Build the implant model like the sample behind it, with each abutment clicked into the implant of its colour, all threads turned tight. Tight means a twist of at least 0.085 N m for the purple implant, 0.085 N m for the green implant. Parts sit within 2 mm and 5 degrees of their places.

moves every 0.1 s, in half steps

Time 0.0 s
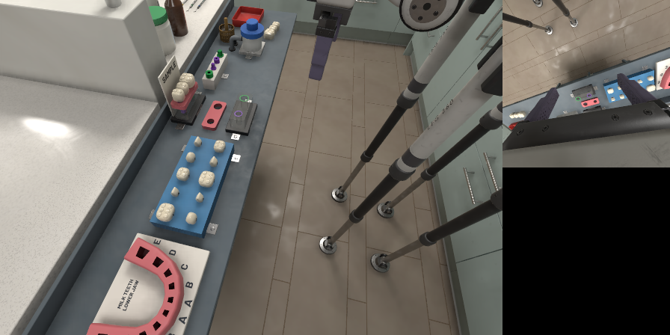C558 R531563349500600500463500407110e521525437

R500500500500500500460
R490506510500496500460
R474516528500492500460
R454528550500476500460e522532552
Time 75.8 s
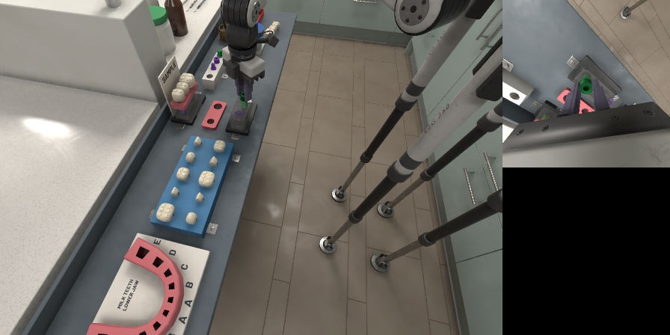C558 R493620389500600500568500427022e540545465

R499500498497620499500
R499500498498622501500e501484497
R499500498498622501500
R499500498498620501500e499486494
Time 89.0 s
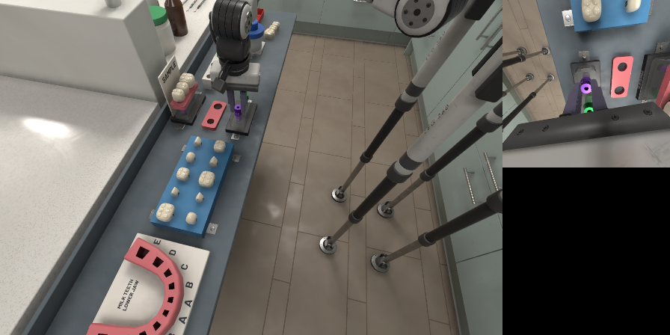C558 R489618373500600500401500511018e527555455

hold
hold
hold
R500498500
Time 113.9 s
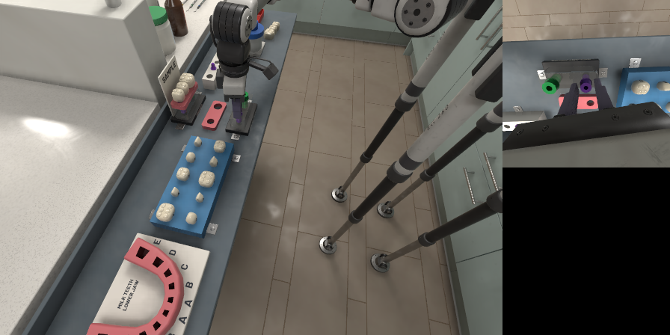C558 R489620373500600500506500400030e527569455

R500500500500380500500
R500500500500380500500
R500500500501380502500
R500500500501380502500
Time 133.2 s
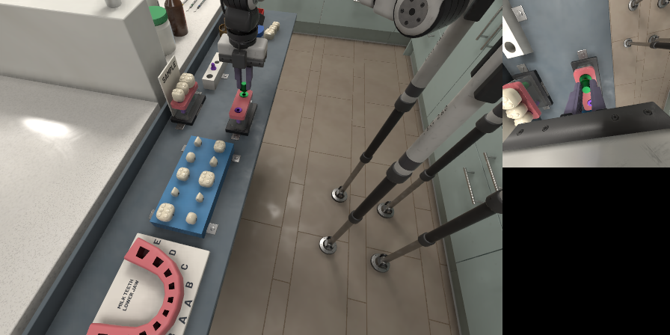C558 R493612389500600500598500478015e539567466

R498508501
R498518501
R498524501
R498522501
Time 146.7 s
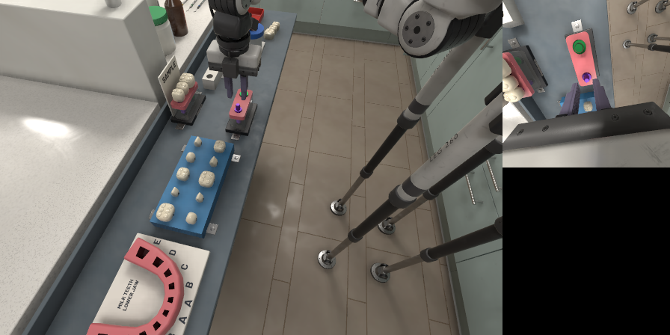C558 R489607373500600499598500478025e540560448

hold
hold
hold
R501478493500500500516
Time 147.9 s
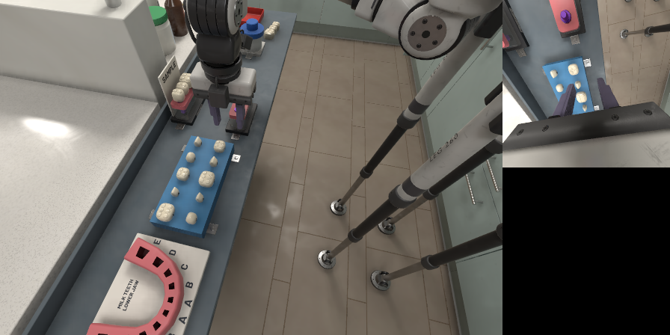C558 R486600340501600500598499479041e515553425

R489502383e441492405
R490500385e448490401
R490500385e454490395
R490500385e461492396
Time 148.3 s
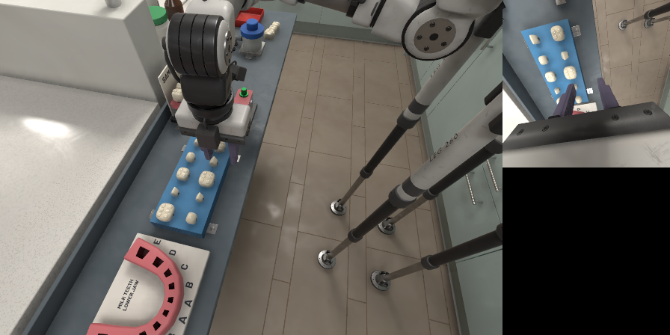C558 R484600320501600500598500479041e504551405

R490500385498498501500e467494390
R490498385e475496391
R490500385e481500390
R490500385e488496386
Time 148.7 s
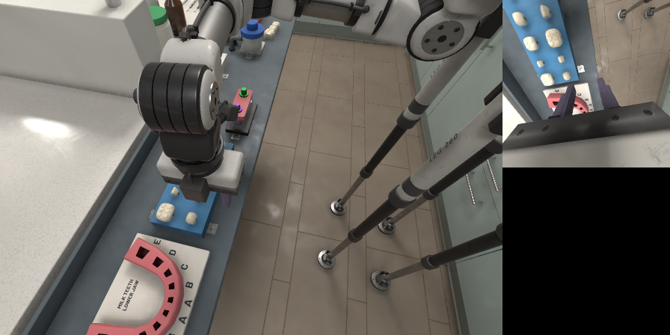C558 R482600294500600500598500480041e499550383

R490500385e495496382
R489500383500498500500e504498382
R488506386e511506387
R489530397e515514394
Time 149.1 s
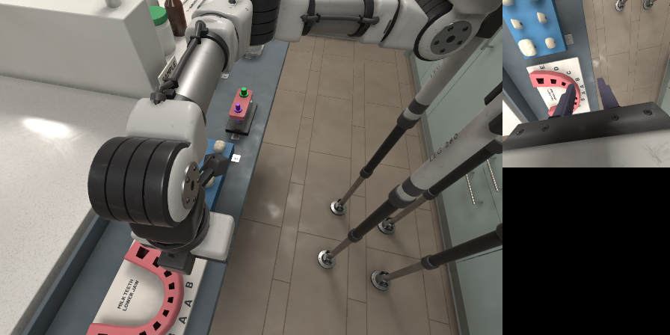C558 R480600271501600500598499481041e499550359

R490556410e517528411
R491582434e515538435
R494596460
R497588481
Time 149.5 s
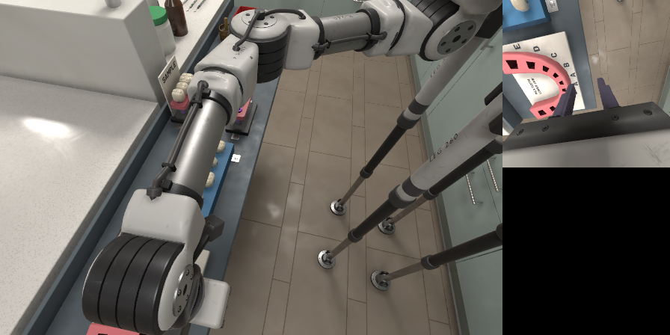C558 R479614257500600501598500481041e502557344

R497566495
R499534498
R500514500
R500500500
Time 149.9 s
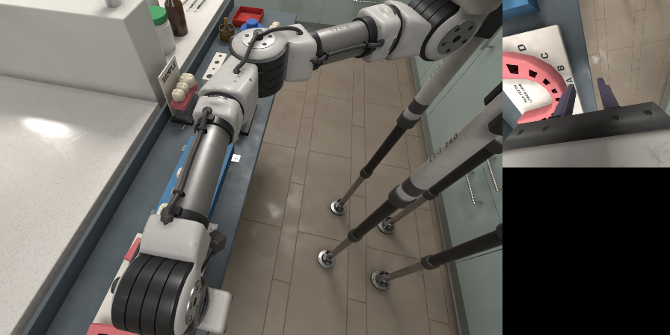C558 R478623256500600500598500481041e502562343

hold
hold
R500490500
R500482500
R500484500
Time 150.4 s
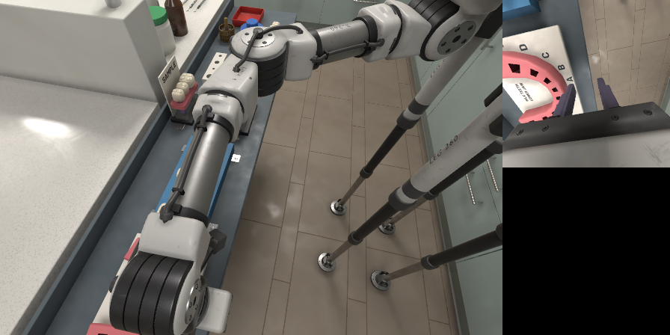C558 R478621256500600500598500481041e502561343

hold
hold
hold
R499500503 B500501500
R501500506 B500503500
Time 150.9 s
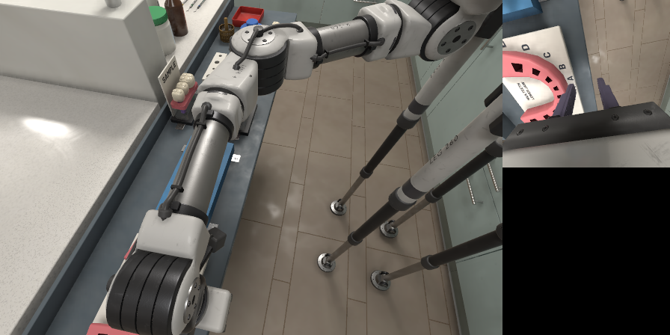C558 R478620256500600500598500481041e502561343

R501500511 B499505500
R503500514 B499507500
R505500518 B499509500
R504500520e493492524 B499511500
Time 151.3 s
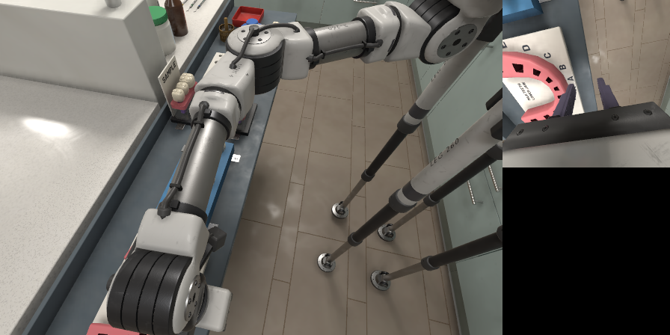C558 R478620256500600500598500481041e500561344

R506500524 B498513500
R505500527 B498514500
R509500529 B498515500
R508502532 B498516500
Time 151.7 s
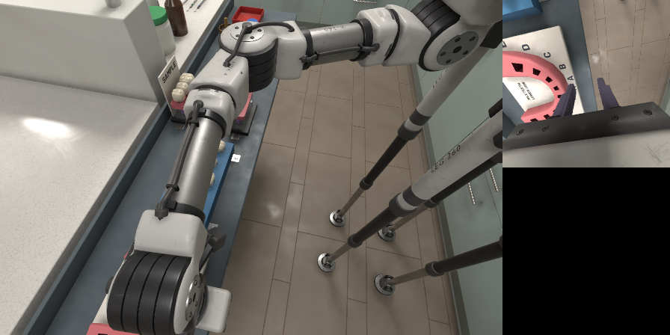C558 R478620256500600500598500481041e498560345

R508500532 B498517500
R508500532 B498517500
R507500535 B498517500
R507500535 B498517500
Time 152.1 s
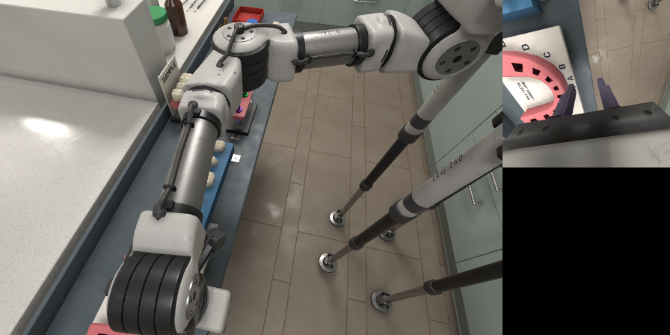C558 R478620256500600500598500481041e495561345

R507500533e496494534 B498517500
R507500530 B498516500
R507500530 B498515500
R508500527 B498514500
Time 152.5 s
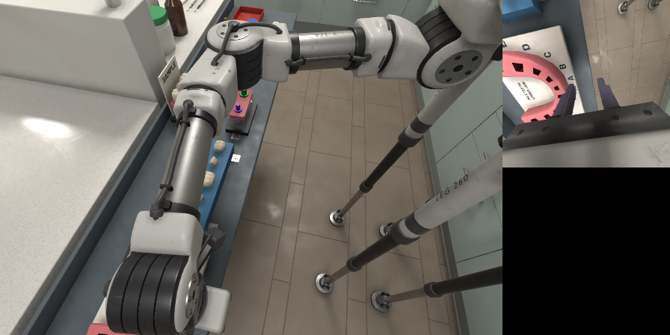C558 R478620256500600500598500481041e492560346

R506500524 B498513500
R505500522 B498512500
R505500518 B499510500
R503500514 B499507500
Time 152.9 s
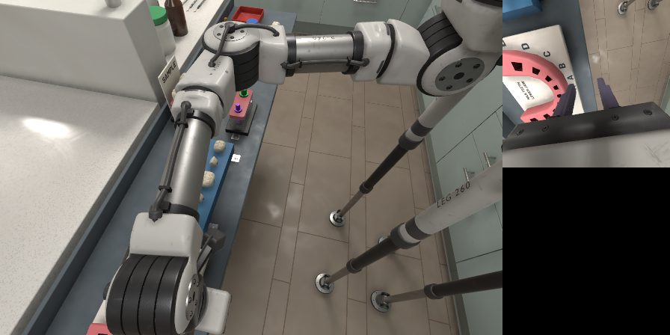C558 R478620255500600500598500481041e491560345

R503500510 B499505500
R502500508
hold
hold
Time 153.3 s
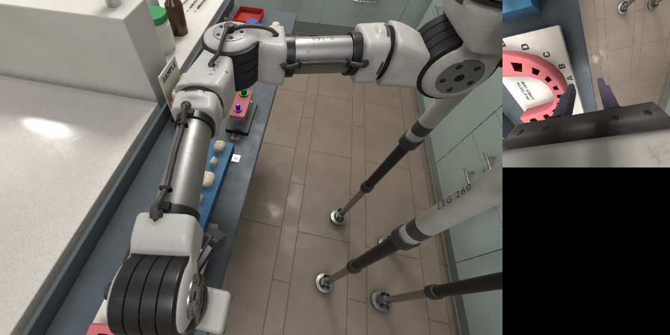C558 R478620256500600500598500481041e491560346

hold
hold
R500472500500500500511
R501446502
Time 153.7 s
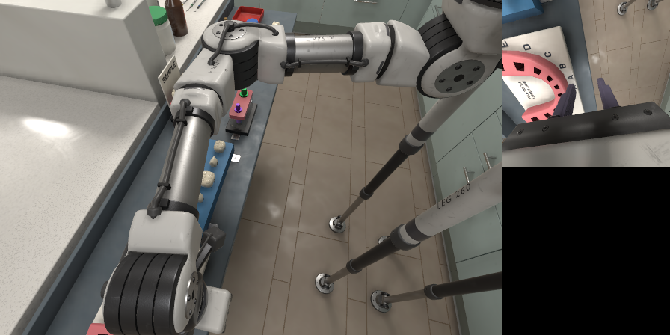C558 R478619256500600500598500481041e491560346

R502424508
R503428519e502458517
R506450545
R511480571501500502500
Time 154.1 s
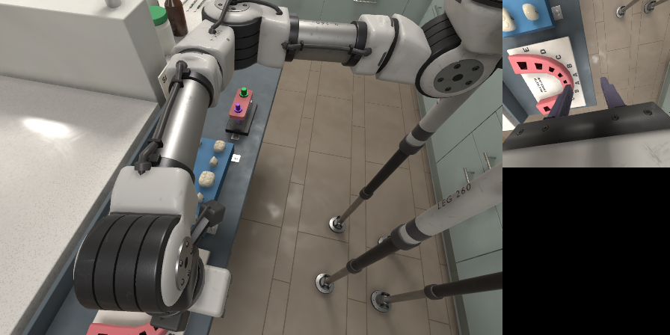C558 R479605262500600500598500481052e491553350

R514498588
R515502590500502500500
R514502588e518502588
R516500587e523496583
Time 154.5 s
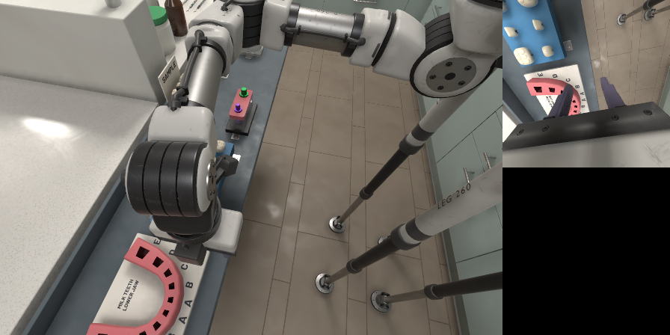C558 R482606279500600500598500480052e494554367

R514498588502502499500e527494583
R517500589500504500500
R515500590
R516500587500502500500
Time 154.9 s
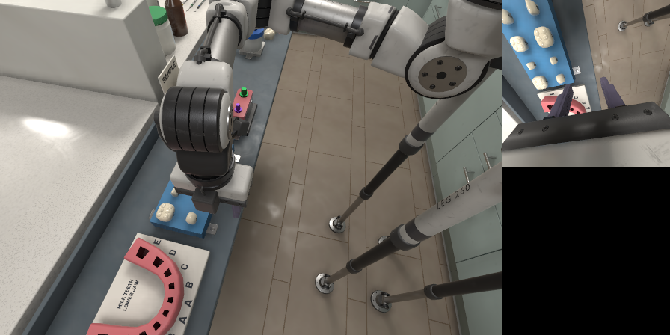C558 R485605297499600499598501478052e500554385

R514500588502502499500e544500576
R514502588502504499500e549500578
R515500590e555502575
R516500587e558504573
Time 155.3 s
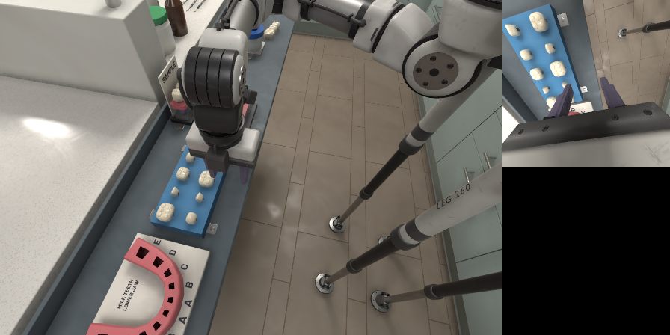C558 R488605315500600500597500476052e510555400

R516500587502502499500
R514500588502504499500
R514502588
R514500588500504500500
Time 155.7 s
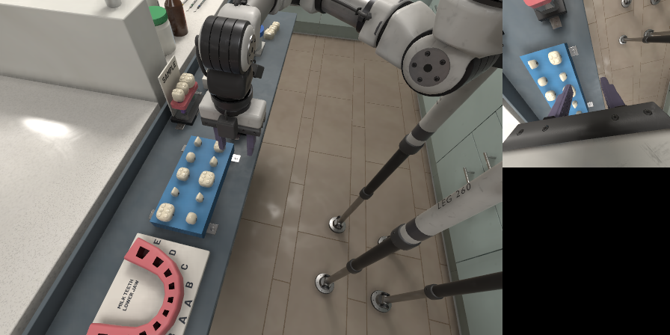C558 R491605332500600500597500474052e523557414

R514500588e579506557
R515500590e584502554
R516500587502502499500
R516500587502504499500
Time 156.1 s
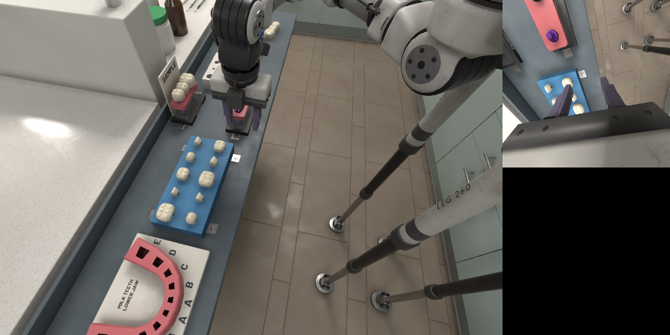C558 R494605350500600500596500473052e540558425

R514500588500504500500
R514500588500504500500
R514500588e583502527
R516500587502502499500
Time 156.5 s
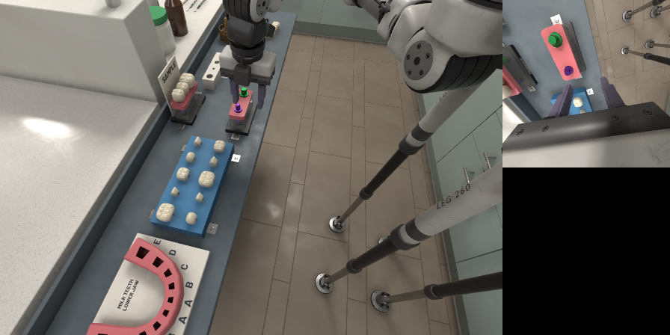C558 R497605365500600500596500471052e557561432

R517500589502502499500e583492519
R516500587500504500500
R514500588e580468509
R514500588500504500500e576472506
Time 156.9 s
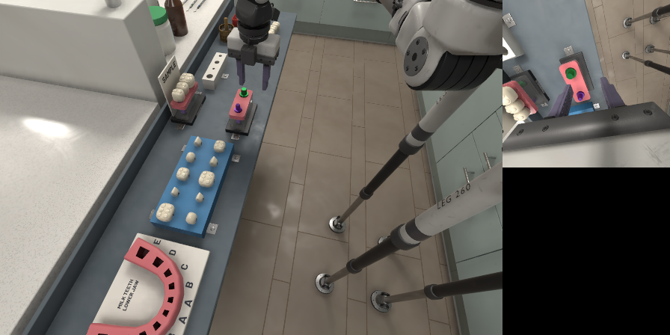C558 R500606385500600500595500469052e573559435

R515498590
R516498587
R514502588502502499500
R514500588503504501500
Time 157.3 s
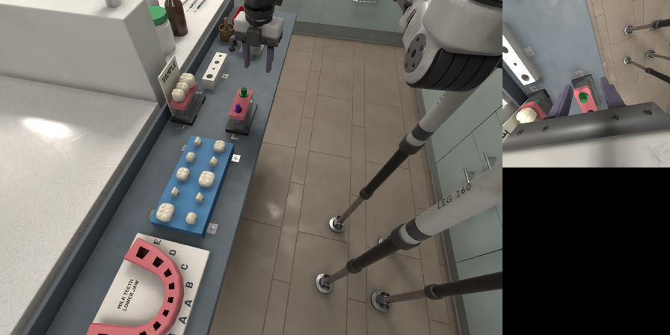C558 R503605403500600500594500467052e586558435

R514500588e548500497
R514498588500504500500e541498496
R514498588e532500496
R514500588500504500500e529500495
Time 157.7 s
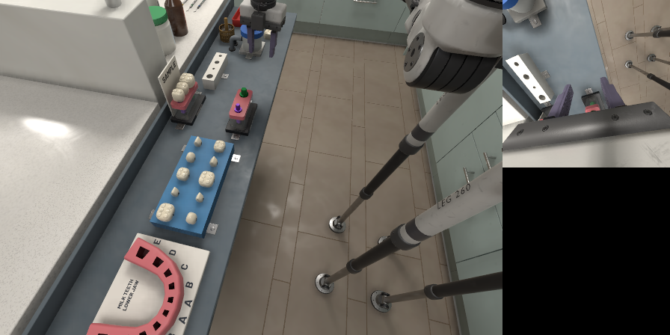C558 R506605421500600500594500465052e594559435

R514500588
R516500587
R516498587500502500500
R514500588500504500500e512498498
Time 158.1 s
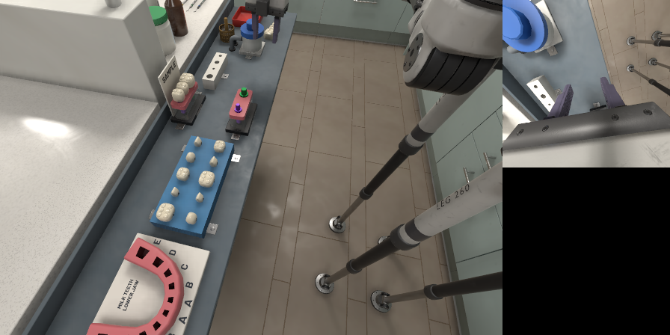C558 R509605436500600499593500464052e599559434

R514500588e506496499
R513500582503504501500e506496499
R509502554e500500500
Re500498500
